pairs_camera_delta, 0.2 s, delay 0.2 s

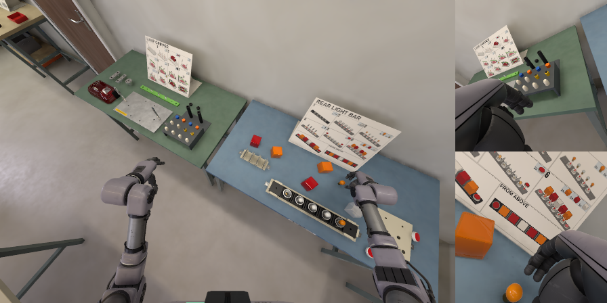R 654 167 824, -1 42 91, 51 -78 36, 41, tips 15 19 125, 23 74 125, 5 75 126, -11 40 66, -27 38 59. L -309 105 677, 0 41 91, 0 91 -41, 96, tips 15 12 123, 26 -105 124, 5 -106 125, -16 -106 122, -40 -102 103. Base. Head 0 66. Camera 892, 0 -41 -91

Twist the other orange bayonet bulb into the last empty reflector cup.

R: position x=-1 y=-2 z=+9 rotation rx=+0.5 ry=+0.1 rz=-0.3 grip=-3 thumb thumb_x=+0 thumb_y=+3 thumb_z=+0 index index_x=+0 index_y=-3 index_z=+0 middle middle_x=+0 middle_y=-3 middle_z=+0 ring ring_x=+0 ring_y=+0 ring_z=+0 little little_x=+0 little_y=+0 little_z=+0 | L: position x=+0 y=+0 z=+0 thumb thumb_x=+0 thumb_y=+0 thumb_z=+0 index index_x=+0 index_y=+0 index_z=+0 middle middle_x=+0 middle_y=+0 middle_z=+0 | base forward=+0 left=+0 turn_left=+0.0
